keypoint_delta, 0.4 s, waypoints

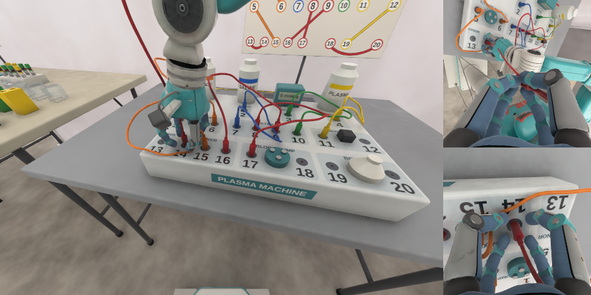R -81 198 255, -20 98 7, -53 -17 83, 33, tips 0 -23 123, 23 0 123, 0 23 123, -23 0 123. L -183 -121 269, 60 79 10, 43 -43 80, 6, tips 0 13 121, 2 0 123, 0 -7 123, -15 0 121. Base. Head 0 41. Camera 1050, 0 66 75, 100 0 0

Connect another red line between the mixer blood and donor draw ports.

R510480498502500495498499503t500498502i499500500m500498500r500500500 L500500500497503495503498505t500491495i480500486m500520487r516500492 B500500500
